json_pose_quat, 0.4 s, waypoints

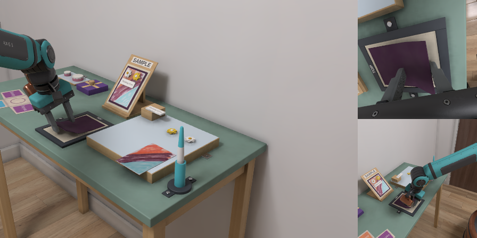R 610 474 6, 27 3 -96, -96 -12 -27, 46. Camera 200 -511 514, 60 68 -43, 76 -65 4
{"arm": {"position": [0.610, 0.474, 0.006], "rotation": [0.100, -0.741, 0.658, -0.092], "gripper": 0.046}}

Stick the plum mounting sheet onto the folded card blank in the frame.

{"arm": {"position": [0.605, 0.473, -0.007], "rotation": [0.001, -0.748, 0.663, -0.003]}}
